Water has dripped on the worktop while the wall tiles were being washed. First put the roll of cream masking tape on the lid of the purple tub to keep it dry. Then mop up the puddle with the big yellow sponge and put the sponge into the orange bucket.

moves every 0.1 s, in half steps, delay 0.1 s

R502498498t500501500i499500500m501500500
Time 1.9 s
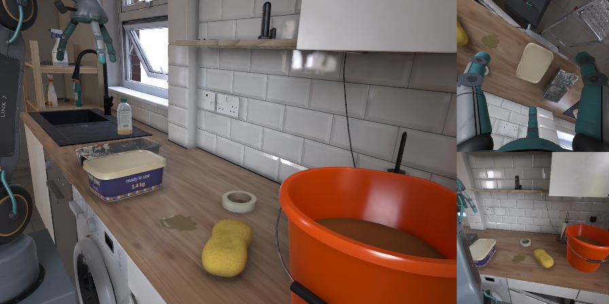C517 R405506476500600500439500579142t500418647i571541647m429541647e391482409

R512508499500502500500t500512500i490494500m510494500
R530522499502506498500
R554540496504510496500t500510499i491495499m509495499
R574556496506514495500t500507499i491495499m509495499
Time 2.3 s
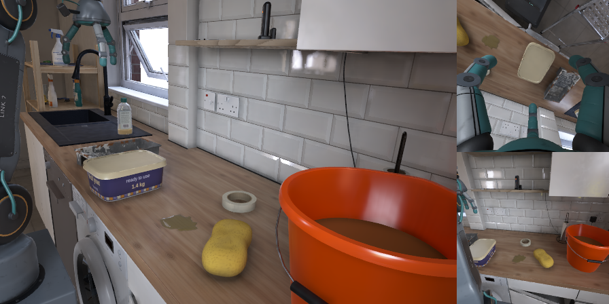C517 R408508476500600500440500580125t500429647i561535647m439535647e391482408

R588568494505516493500t500506500i490495500m510495500
R596574495507516493500t500505500i490494500m510494500
R598576495507518491500t500506500i489494500m511494500
R600576495507518493500t500507500i490494500m510494500
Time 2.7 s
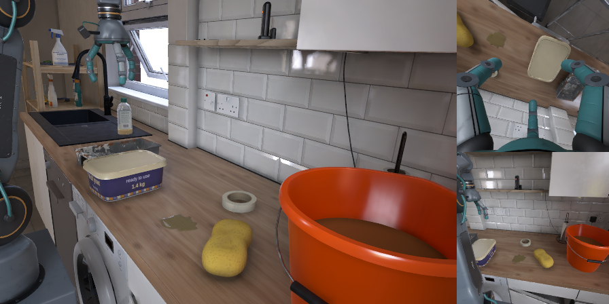C517 R425522476504600504449499586099t500438646i548528647m452528647e393481404

R600578495507518493500t500508500i491494500m509494500
R600578497507518493500t500509500i496497500m504497500
R600578495507518491500t500509500i497498500m503498500
R600578495507518491500t500509500i498499500m502499500
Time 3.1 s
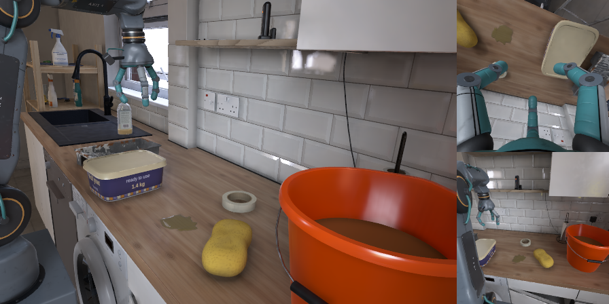C517 R443536475509599507458497591080t500449646i541523647m459523647e396481404

R600578495509518493500t500502500i492496499m508496499
R600578495509518493500t500514498i478487494m522487494
R600578495509518493500t500507499i492496499m508496499
R600576495507518493500t500500501i507504501m493504501
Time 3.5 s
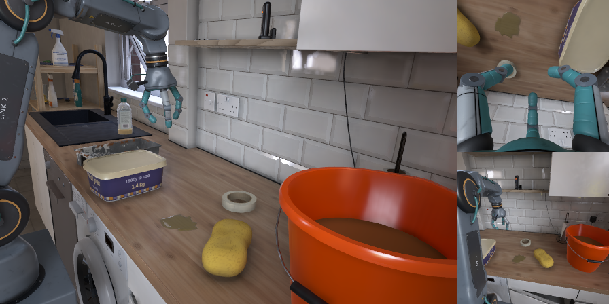C517 R460550475513599511468494595049t500461645i526515644m474515644e402483407

R600578495507518493500t500494501m487508503
R600578495509518493500
R598580495509516493500
R596582495507514493500
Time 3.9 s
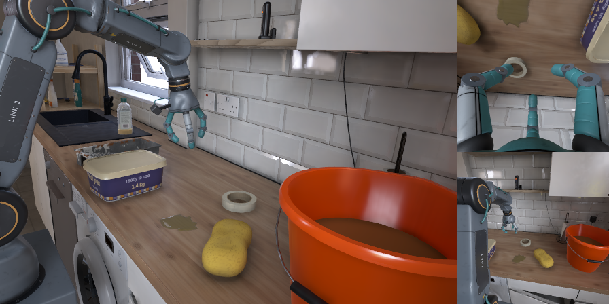C517 R478564474518597514478490597072t500455646i538522646m462522647e411486412

R592586496508514495500
R588590496506512495500
R580592497506510497500
R572590496
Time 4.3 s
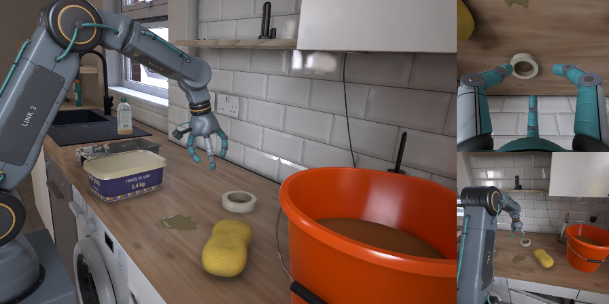C517 R493579474521597516485487598073t500455646i538522646m462522647e423492417

R556578498
R540560498502502498500
R524538497
R512520499
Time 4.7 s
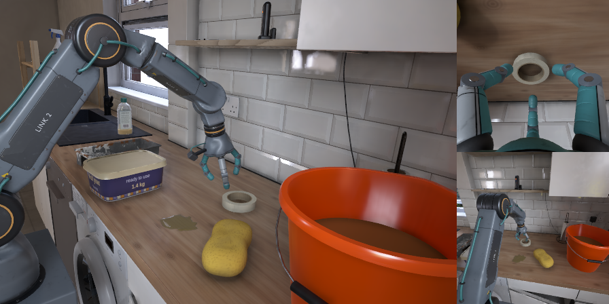C517 R501591474521596516486486598073t500455646i538522646m461522647e430497420

hold
hold
R500498498
hold
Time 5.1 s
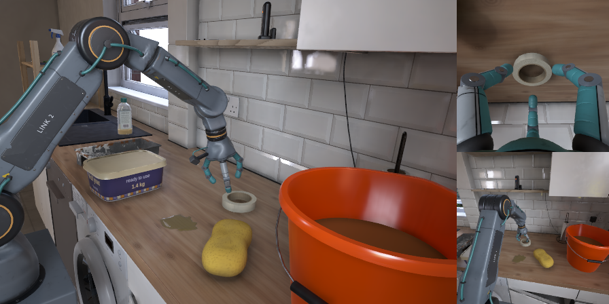C517 R502593474522596516487486598073t500455646i538522646m461522647e432498421

hold
hold
hold
hold
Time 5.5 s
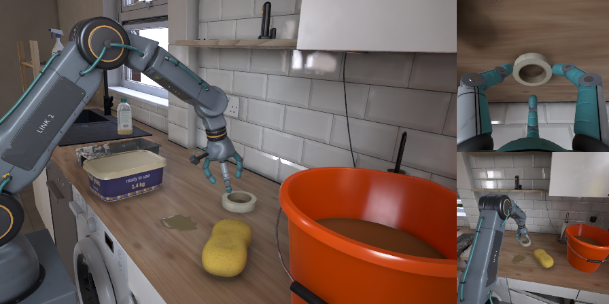C517 R502593474522596516487486598073t500455646i538522646m461522647e432498421

R498496498
hold
hold
R500498498
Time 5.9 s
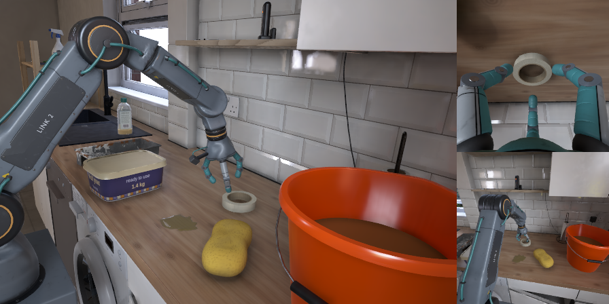C517 R502592474522596516487486598073t500455646i538522646m461522647e432498421

hold
hold
R502518498t500507500i494497500m506496500
R504540498t500512500i490494500m510494500
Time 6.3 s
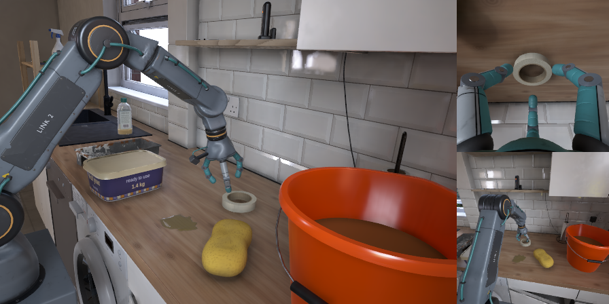C517 R502593474522596517487486598070t500456647i537522646m462522647e432498421

R506560497t500501500i498499500m502499500
R506566499t500505499i493496499m507496498
R504562500t500502500i499499500m502499500
R502556500t500507499i494496499m507496499
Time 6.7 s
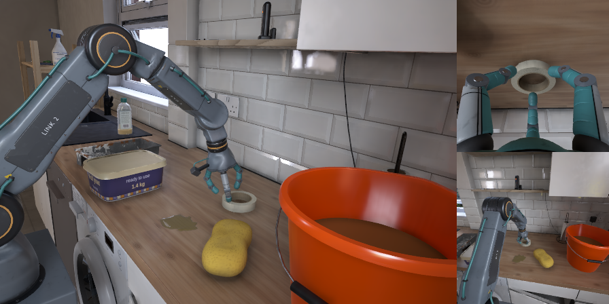C517 R503602474522596516487486598056t500463646i531518646m469518646e435500423

R500546498t500503501i499499501m501499501
R500540498t500502500i496498500m503498500
R498526498t500499501i501501501m499500501
Rt500500501
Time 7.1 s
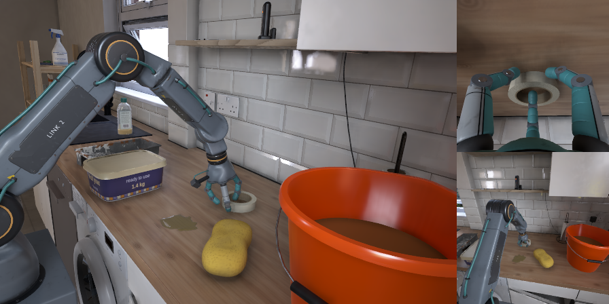C517 R503611473522596516487486598048t500467646i528516646m473516646e438504425

Rt500500501i501501500m499501500
Rt500506500i495497500m506497500
Rt500514499i490494500m511494500
R500500500t500514499i490494500m511494500
